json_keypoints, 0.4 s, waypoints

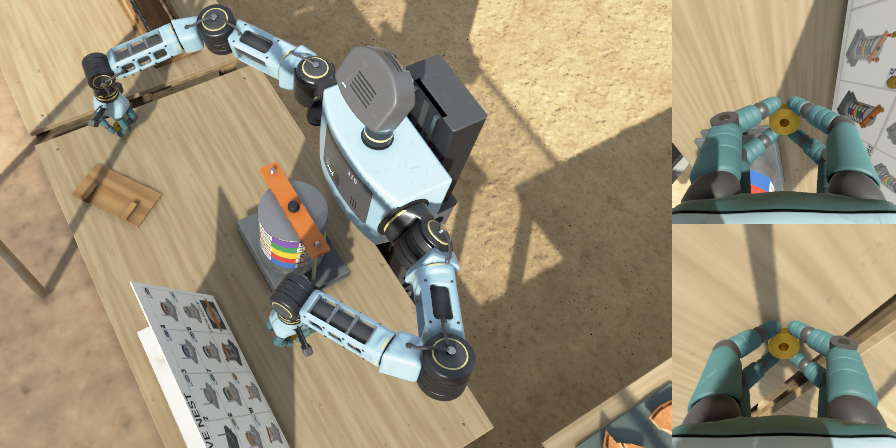R 495 -537 24, 0 0 -100, 66 -75 0, 6, tips 19 -11 130, 19 11 130, -19 12 129, -19 -12 130. L 364 219 126, 0 0 -100, 100 -8 0, 5, tips 19 11 129, 19 -11 129, -19 -11 129, -19 11 130. Base. Camera 574 594 1458, -28 -37 -88, -87 48 8
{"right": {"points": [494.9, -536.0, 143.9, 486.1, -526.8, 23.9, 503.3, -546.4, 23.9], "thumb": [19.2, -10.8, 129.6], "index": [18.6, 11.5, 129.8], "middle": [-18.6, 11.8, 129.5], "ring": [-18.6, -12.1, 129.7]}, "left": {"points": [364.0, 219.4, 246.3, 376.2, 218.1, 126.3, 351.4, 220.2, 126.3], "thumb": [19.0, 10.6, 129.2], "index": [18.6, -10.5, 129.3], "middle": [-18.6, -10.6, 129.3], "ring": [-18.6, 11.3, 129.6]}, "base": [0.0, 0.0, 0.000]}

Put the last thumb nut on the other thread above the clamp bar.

{"right": {"points": [463.2, -477.4, 243.1, 454.8, -473.5, 123.0, 473.2, -481.3, 123.1], "thumb": [18.2, -0.8, 125.6], "index": [18.6, -5.5, 121.8], "middle": [-18.6, -4.2, 122.5], "ring": [-18.6, 5.9, 121.7]}, "left": {"points": [338.1, 183.6, 345.2, 347.5, 186.8, 225.2, 328.7, 180.0, 225.2], "thumb": [17.2, 1.5, 125.2], "index": [23.6, 7.5, 120.3], "middle": [-13.6, 4.5, 122.3], "ring": [-13.6, -6.7, 120.6]}, "base": [-0.2, 0.1, 0.000]}
